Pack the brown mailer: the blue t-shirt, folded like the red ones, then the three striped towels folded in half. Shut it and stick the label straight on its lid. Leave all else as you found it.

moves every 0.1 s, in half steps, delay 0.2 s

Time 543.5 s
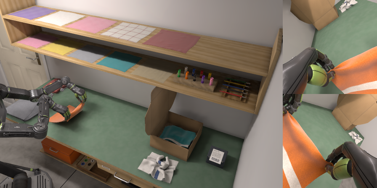C535 R356805609514599500599486502001t516543622i521559626m504558625r488552622l473553609e341770530 L376805659514599496404514526003t517458622i521440625m504441625r487446622l472444609e281789654

B537461500
B541457500
B542455500
B541456501
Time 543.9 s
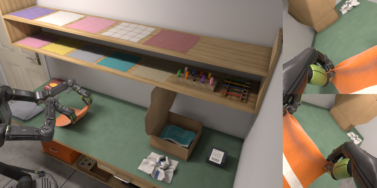C535 R375805599514599500599486502001t516543622i521559626m504558625r488552622l473553609e361770520 L395806650513599496404514526003t517458622i521440625m504441625r487446622l472444609e302789644

B538460501
B533466500
R496496500 B526473500
B517482500
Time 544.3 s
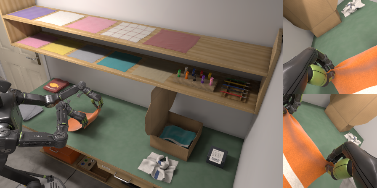C535 R398805588514599501599486502001t516543622i521559626m504558625r488552622l473553609e382770510 L418806639513599497404513526003t517458622i521440625m504441625r487446622l472444609e322790633

B507492500
hold
hold
hold
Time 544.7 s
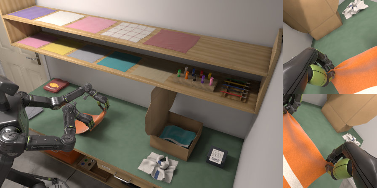C535 R406805583513599501599487502001t516543622i521559626m504558625r488552622l473553609e388770507 L426806634513599497404513526003t517458622i521440625m504441625r487446622l472444609e328790630

hold
hold
hold
hold
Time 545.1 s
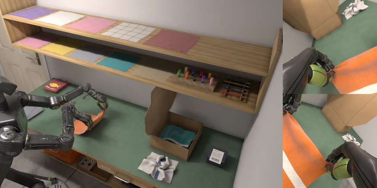C535 R405805584514599500599486502001t516543622i521559626m504558625r488552622l473553609e388770507 L425806635513599496404514526003t517458622i521440625m504441625r487446622l472444609e328789630

hold
hold
hold
hold
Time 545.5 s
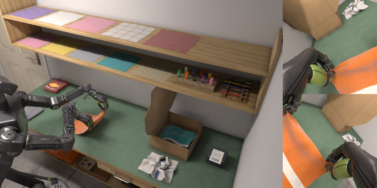C535 R405805584514599500599486502001t516543622i521559626m504558625r488552622l473553609e388770507 L425806635513599496404514526003t517458622i521440625m504441625r487446622l472444609e328789630

R503502495 L503502495
R506508494 L507506492
R512518491501502498500 L510516490499500497500
R517526486 L517524486498500495500
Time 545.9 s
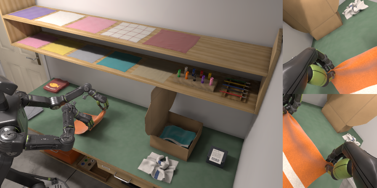C535 R406805584514599500599486502001t516543622i521559626m504558625r488552622l473553609e388771507 L425806635513599496404514526003t517458622i521440625m504441625r487446622l472444609e328789630

R520534484499504497500 L522532485498500495500
R525538484500504496500 L527536485499500493500
R527538485500504496500 L528538483499500493500
R525538484 L526538482498500495500
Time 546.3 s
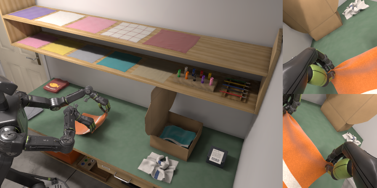C535 R410812582515599500599485500001t516543622i521559626m504558625r488552622l473553609e387774504 L430813632516599495405517525003t517458622i521440625m504441625r487446622l472444609e330791626

R526540482501504498500 L526538482500500496500
R526540482501504498500e499510490 L528538483
R525540484 L528538483
R526538487500502500500 L527538485
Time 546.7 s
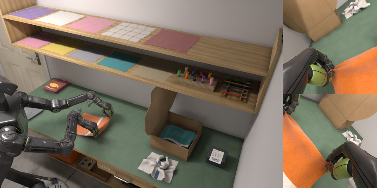C535 R416821579517599500599483497001t516543622i521559626m504558625r488552622l473553609e387777501 L436822630520598495405520526003t517458622i521440625m504441625r487446622l472444609e333791622

R523536488500504500500 L522536485
R517530489 L519530486
R512520491 L512520491
R507510495i500487496 L507508492
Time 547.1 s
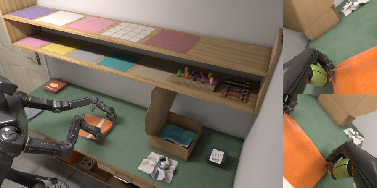C535 R422830576517599499598483495001t516543622i521559626m504558625r488552622l473553609e386780500 L442831627520598495405520526003t517458622i521440625m504441625r487446622l472444609e338787618

R502506497t501507497i500492497m501497498r500503500l499503500 L502502497t500493497i499507498m500502499r500497500l500498500
Rt500495500i500499498m500502499r500509500l500506500 Lt499504500i499501499m500498500r500492500l500493500
Rt499487502i499505499m500506500r500511500l500509500 Lt498511502i500496500m500495500l500491500
Rt499486502i500505500m500506500 Lt498512502m500495500r500492500l500492500
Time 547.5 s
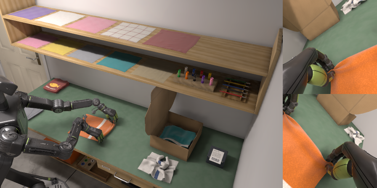C535 R423832575517599499598483495001t516543622i521559626m504558625r488553621l472555609e385780499 L444833626520598495405521525003t517459622i521440625m504441625r487445622l472443609e340786616

Rt499487502i500506500r500506500l500507500 Lt498512502i500495500
Rt500495501i500502500l500505500 Lt500505501l500498500
Rt500499500 Lt500501500i500499500
Rt500495500i500506500m500506500r500507500l500508500 Lt501505500i500494500m500494500r500493500l500493500
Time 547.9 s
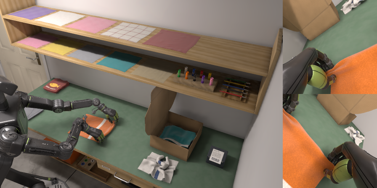C535 R423833575517599499598483495021t515528624i521565625m504565625r488564621l473564609e385781499 L444833626520598495406521525021t515471624i521436625m504436625r487436622l472434609e340786616

Lt500505500
Rl500506500
hold
Rt500495500i500505500m500505500r500505500l500506500 Lt500506500i500495500m500494500r500495500l500495500
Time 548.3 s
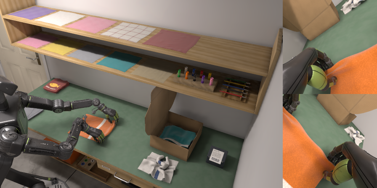C535 R423832575517599499598483495031t515524624i521570625m504570625r488570622l473572609e385781499 L444833626520598495406521525030t515476624i521430625m504431625r487430622l472428609e340786616

Rt500493500i500507500m500507500r500507500l500507500 Lt500507500i500493500m500493500r500493500l500493500
hold
hold
hold
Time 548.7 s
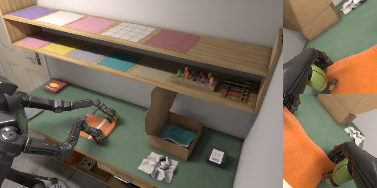C535 R423832575517599499598483495044t515518624i521577625m504576625r488577622l473579609e385781499 L444833626520598495405521525044t515482624i521424625m504424625r487423622l472421609e340786616

hold
R499496497t500499500m500501500r500501500l500501500 L497496498t500501500i500499500m500499500r500499500l500499500
R499488497 L497488498
R498476499t500496500i500504500m500504500r500504500l500504500 L497478498500498500500t500504500i500497500m500496500r500496500l500497500
R497460501500498500500 L494460499
R497444501t501494500i500506500m500505500r500505500l500505500e513472498 L492446498500496500500t500506500i500495500m500495500r500495500l500495500
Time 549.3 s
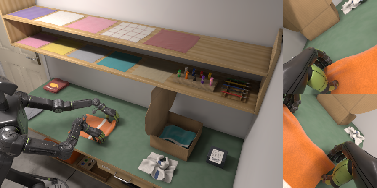C535 R423831575517599499598483495047t514516624i521578625m504578625r488579622l473581609e386780499 L444832626520598495405521525047t515484624i521422625m504422625r487421622l472419609e339786617

R496442503500496500500m500504500r500504500l500504500 L489442499500496500500i500495500m500496500r500496500l500496500
R495450504500494500500 L487450499499496502500
R488462509501494503500t500499500 L479460500500494504500
R479468518500494504500 L471466502501492507500
